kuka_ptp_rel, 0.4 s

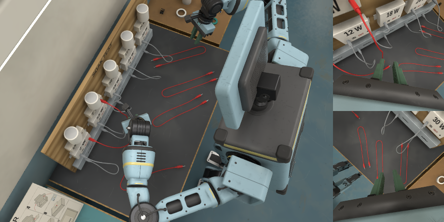R joints 125 77 -90 125 103 -84 -7, 400 -311 288, 16 24 -96, 83 -56 0, 24. L joints 108 49 -88 117 74 -60 26, 512 129 217, 39 -39 -83, -71 -70 -1, 24. Torso joints 460. Base. Camera 219 489 1446, 13 -34 -93, -92 -39 1

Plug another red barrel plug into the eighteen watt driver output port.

L: PTP_REL {A1 -7.45, A2 3.07, A3 -5.02, A4 -1.33, A5 8.60, A6 8.64, A7 -32.52}
